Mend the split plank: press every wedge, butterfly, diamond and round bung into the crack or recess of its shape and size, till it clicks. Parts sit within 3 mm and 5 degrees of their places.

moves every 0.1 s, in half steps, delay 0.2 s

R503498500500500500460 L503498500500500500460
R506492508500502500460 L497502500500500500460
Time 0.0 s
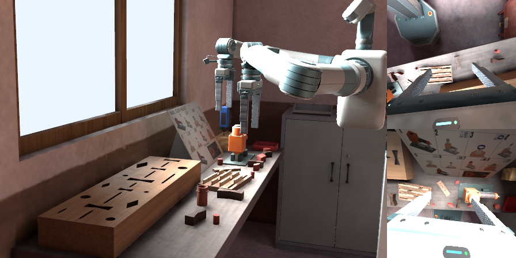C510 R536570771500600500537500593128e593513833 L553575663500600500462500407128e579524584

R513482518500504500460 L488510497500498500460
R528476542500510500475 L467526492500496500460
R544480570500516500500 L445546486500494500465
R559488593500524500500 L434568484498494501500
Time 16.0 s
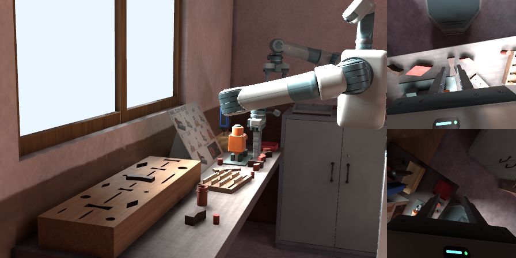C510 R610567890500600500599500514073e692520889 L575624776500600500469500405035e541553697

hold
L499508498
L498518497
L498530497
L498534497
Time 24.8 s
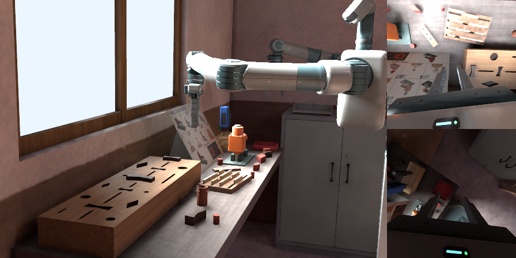C510 R610567890500600500599500514073e693520889 L506584736499600500489500401035e536526654

L606498608500476500500e495498591
L608498607502478499500e498500596
L608498607502476499500e501502603
L608500607502476499500e505502605
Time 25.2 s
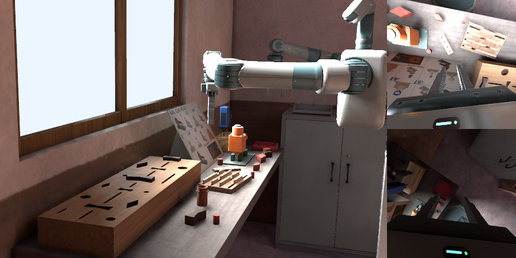C510 R610567890500600500599500514073e693520889 L523584753499600499503499400035e535526667

L606498608502476499500e510502612
L606498608502478499500e516498613
L606498608502478499500
L605498606500476500500
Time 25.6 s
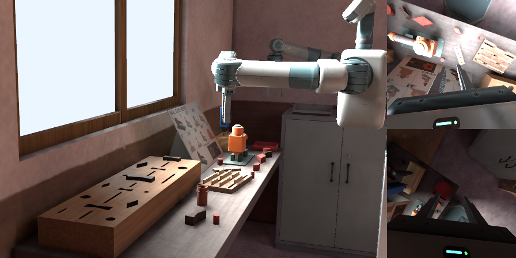C510 R610567890500600500599500514073e693519889 L540584771500600500516500401035e535525684

L605500606500476500500
L605508606500476500500
L604524605502478499500
L602544601503478500500
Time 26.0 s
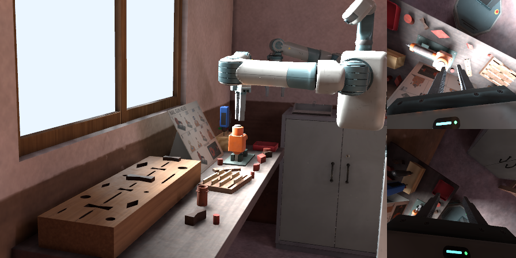C510 R610567890500600500599500514073e692520889 L557584788500600499529499404035e539525703

L598562597503480500500
L593576593503480500500e557544602
L589584591503480500500e562548598
L589588588502480499500e568550596
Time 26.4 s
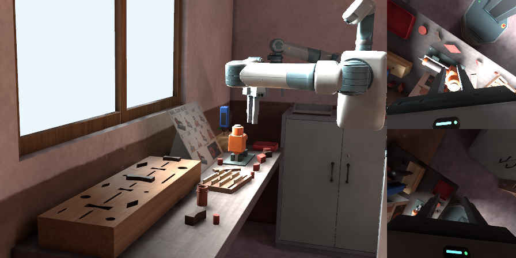C510 R610567890500600500599500514073e692520889 L573591805500600499540500408035e547529721

R502498496 L586594583500482500500
L578598576501484502500
L563598563503486500500
L542594541
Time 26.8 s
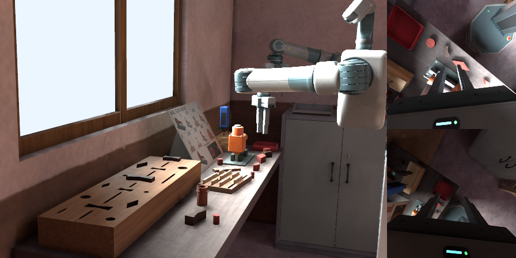C510 R610567890500600500599500514073e692520889 L587606819500600499550499413035e558536737

L523578521
L509556506
L503534500
hold
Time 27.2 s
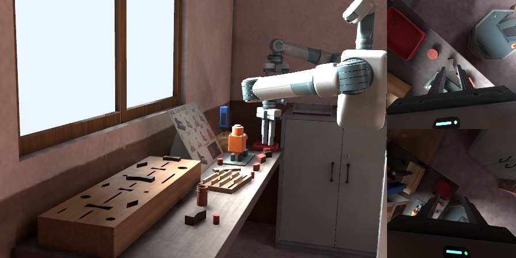C510 R610567890500600500599500514073e692520889 L594621826500600500554500416035e566546745

hold
hold
hold
L500506497
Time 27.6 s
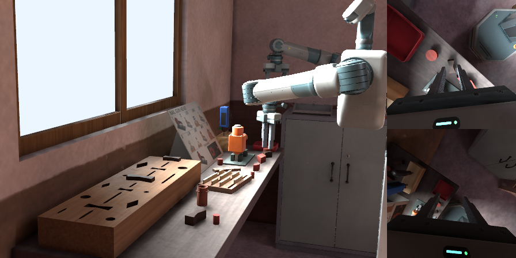C510 R610567890500600500599500514073e692520889 L594624826500600500554500416035e567549745

L499516496
L499528496
L499534496
L500530497e509514506
L502524499
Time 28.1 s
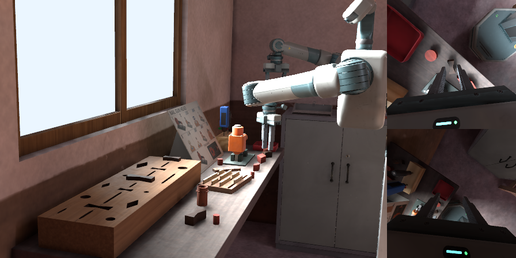C510 R610567890500600500599500514073e692520889 L594626826500600500554500416035e567550745

L503514498
hold
hold
L500498497500500500465
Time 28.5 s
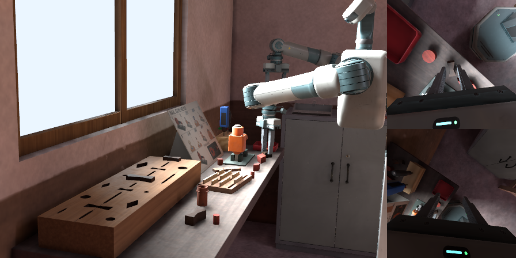C510 R610567890500600500599500514073e692520889 L594631826500600500554500416035e568552745

hold
hold
hold
L500496497
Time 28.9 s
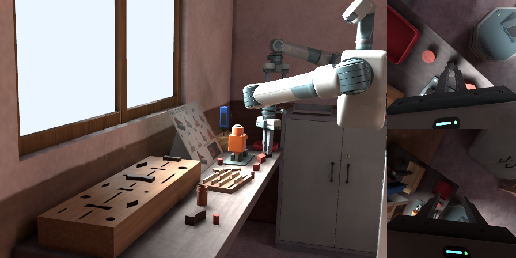C510 R610567889500600500599500514073e692520889 L594631826500600500554500416016e568552745

L500484497
L500466497
L500434497
L500408497
L495388489498502501500e483434497
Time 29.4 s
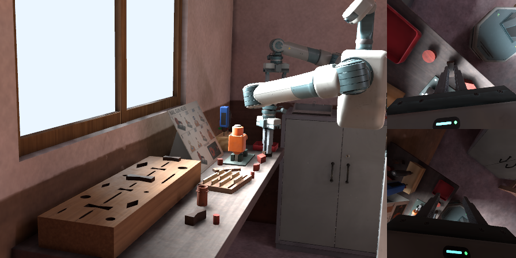C510 R610567890500600500599500514073e692520889 L594629826500600500554500416016e568551745

L486380478498506501500e476426491
L470382455498510501500
L455386436498514501500
L442392418498518501500
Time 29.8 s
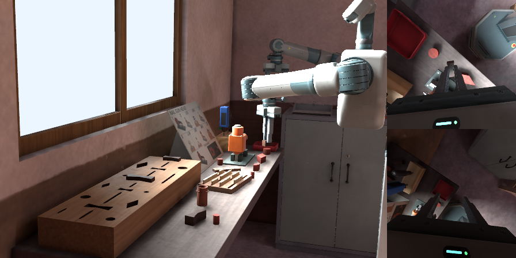C510 R610567890500600500599500514073e692520889 L593614825500600500553500415016e565542744

L437398410498520501500
L434402407498520501500
L433404405498520501500
L429414400498522501500e448448409
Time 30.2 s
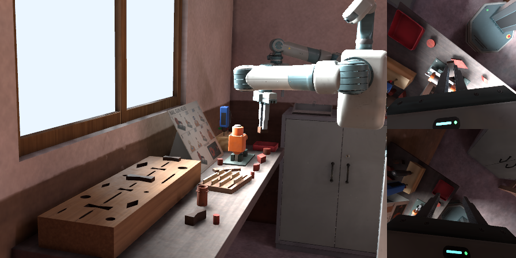C510 R610567889500600500599500514073e692520889 L585596814499600500545501411016e555532734

L426426396498524501500
L421450389497526502500
L418472384497526502500
L415488381497526502500
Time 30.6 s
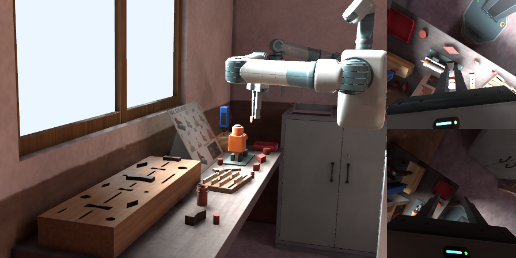C510 R610567890500600500599500514073e692520889 L573583799498600500534501406016e546524719

L414496379498526501500
L414498379498526501500
L414498379500526503500
L415498381500526503500e483500371
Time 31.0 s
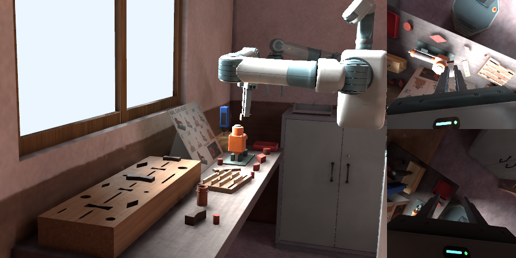C510 R610567889500600500599500514073e692520889 L559579781497600500520500402016e538523700

L415498381500526503500
L415498381500526503500
L415498381498526504500
L415500381498526504500
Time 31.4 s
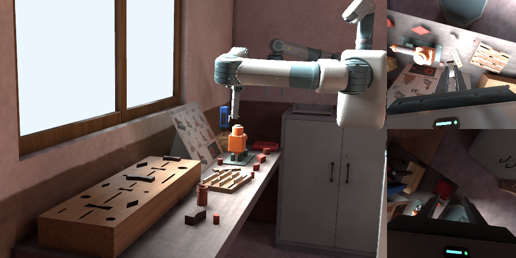C510 R610567889500600500599500514073e693520889 L545579763496600500506501400016e535523679

L415504381500526503500
L417518380500526503500
L418534382500526503500
L420552388500524503500e522524402
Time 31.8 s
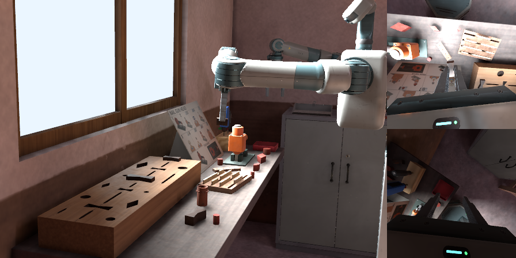C510 R610567889500600500599500514073e693520889 L531579744494600501491500400016e535524659

L424564392500524503500
L425570394500524503500
L426570396500524503500
L426560396500522503500
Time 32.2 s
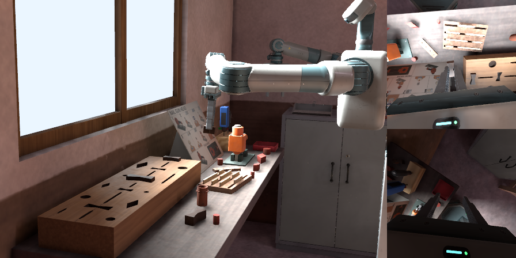C510 R610567889500600500599500514073e693520889 L518586726494600502477500403016e538528642

L431546402501522504500
L445528421501518504500
L463514446
L479504468
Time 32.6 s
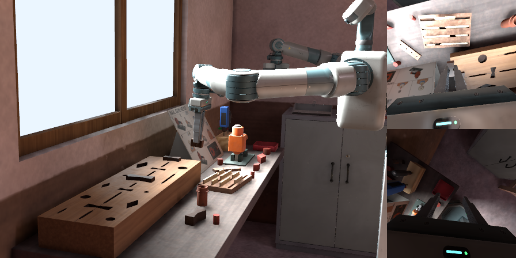C510 R610567889500600500599500514073e692520889 L506597711493600503465500406016e543533630

L492498486500502500500
hold
hold
hold
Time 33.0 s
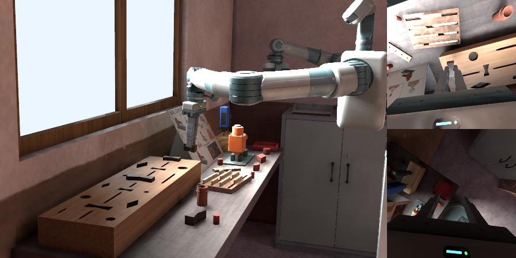C510 R610567889500600500599500514073e692520889 L501599704492600503460500408016e545534625

B501501501
B507505507
B517512518
B530521531
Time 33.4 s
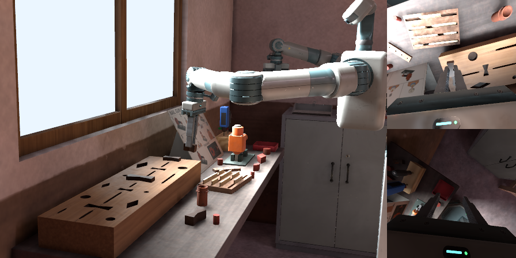C510 R609567889500600500599500514073e692520889 L501598703492600503460500408016e545534625

B540528541
B546533548
B547535550
B545534548
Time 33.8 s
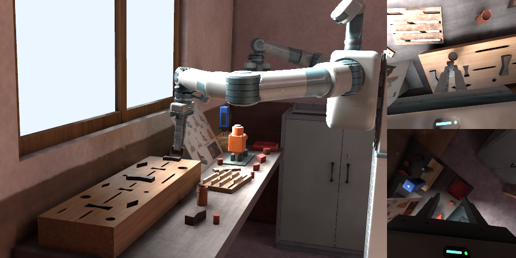C510 R577567878500600500597500524073e665520886 L487599682492600503469500405016e540534612

B539529542
B530522533
B518514521
hold
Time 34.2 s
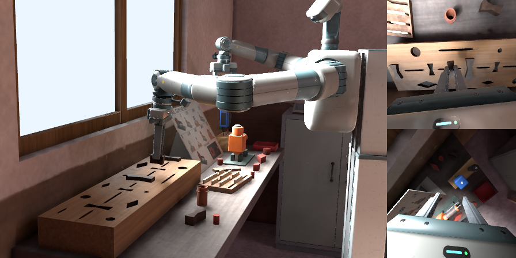C510 R535566856501600500593499536073e620520876 L472599650492600502482501402016e534534586

hold
hold
hold
hold
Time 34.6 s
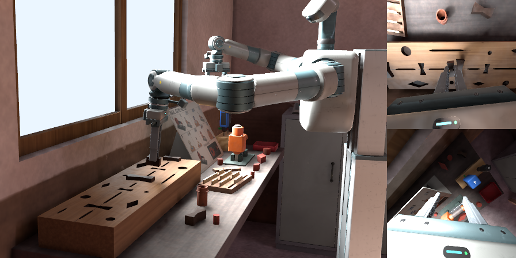C510 R530566852500600500592500539073e609520872 L471598644492600502485500401016e534534579

hold
hold
hold
L504496499
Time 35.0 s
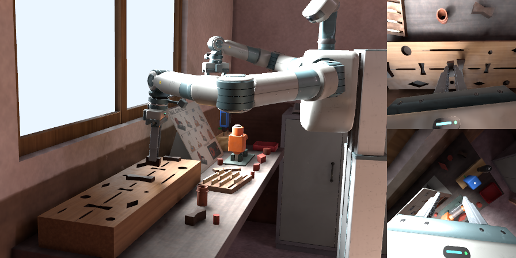C510 R529567852500600500592500539073e609520872 L470599644492600502485500401016e533534580

hold
hold
hold
hold
